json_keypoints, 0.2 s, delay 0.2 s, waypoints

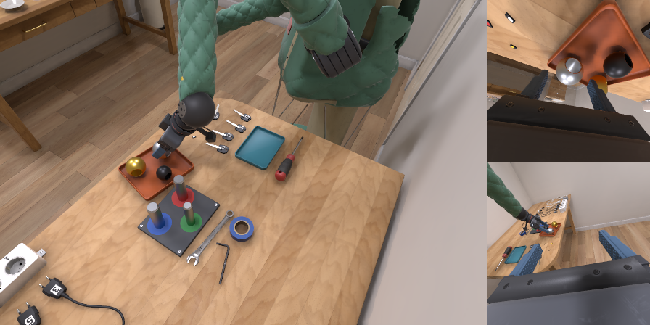R 581 -29 272, 47 85 -24, 87 -50 -4, 110. L 626 465 61, 53 -23 -82, 40 92 0, 76. Camera 483 1030 694, -10 -60 -79, -99 11 4
{"right": {"points": [523.8, -130.8, 300.8, 524.4, 3.2, 274.8, 637.2, -61.3, 270.1]}, "left": {"points": [563.4, 492.9, 159.6, 645.7, 508.6, 61.2, 607.1, 420.7, 61.7]}}

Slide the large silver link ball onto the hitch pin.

{"right": {"points": [523.4, -130.6, 301.0, 524.1, 3.4, 274.9, 636.9, -61.1, 270.5]}, "left": {"points": [570.9, 488.0, 133.8, 653.6, 504.6, 35.9, 615.1, 416.6, 35.5]}}
